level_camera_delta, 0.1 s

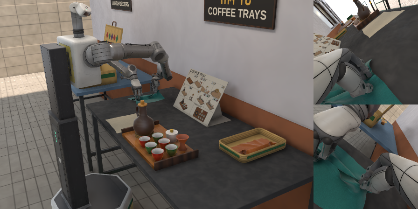R -38 772 2315, 1 100 0, -47 1 88, 0, tips 18 45 135, 26 52 135, 8 55 136, -11 47 60. L -188 809 2263, 5 99 -9, -41 10 90, 15, tips 15 -30 135, 25 -61 135, 6 -62 136, -11 -44 71. Base. Camera 828, -1 36 93, 100 4 0

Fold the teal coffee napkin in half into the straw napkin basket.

R500500500t502519493i497491496m498489494r500499500 L500502498501500501495t501495499i500500500m500500500r500500500 B500500500
